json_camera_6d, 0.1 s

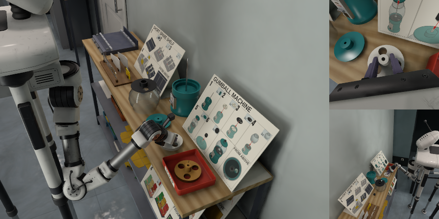R 28 126 1287, 36 20 91, 85 32 -41, 33. Camera 909, 0 -80 -60
{"arm": {"position": [0.028, 0.126, 1.287], "rotation": [0.375, -0.925, 0.059, 0.853, 0.319, -0.413], "gripper": 0.033}}

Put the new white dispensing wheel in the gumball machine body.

{"arm": {"position": [0.028, 0.125, 1.286], "rotation": [0.375, -0.925, 0.059, 0.853, 0.319, -0.413], "gripper": 0.000}}
